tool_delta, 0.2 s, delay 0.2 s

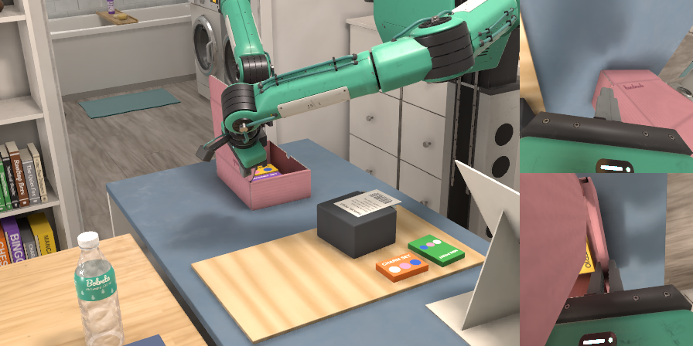R -36 619 1616, -1 100 1, -40 -1 92, 9. L -56 543 1290, -2 83 56, -44 -51 74, 0. Base. Camera 676, -2 39 92, 100 5 0

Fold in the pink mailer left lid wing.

R502500509500500500491 L464509519500531516500 B500500500
